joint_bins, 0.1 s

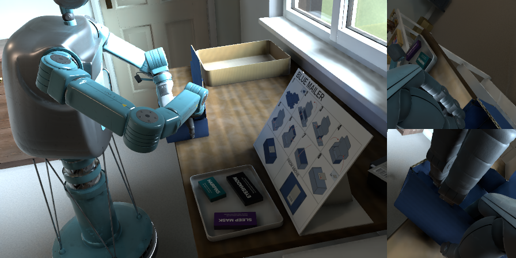R joints 74 39 -81 102 87 -58 -38, 450 -83 769, 1 -6 -100, -7 100 -6, 3, tips 15 45 122, 20 63 124, 4 63 124. L joints 61 8 -66 114 46 -88 -3, 386 -76 838, 17 13 -98, -9 99 11, 0, tips 14 -39 124, 21 -46 123, 4 -48 125. Torso joints 218. Base. Camera 415 -1221 1457, 3 86 -50, 99 -10 -10

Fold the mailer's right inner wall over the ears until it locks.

128 128 128 128 128 128 128 0 128 128 128 128 128 128 128 128 128 127 128 127 127 127 129 128 1 127 129 128 128 128 128 128 128 128 128 128 128 128
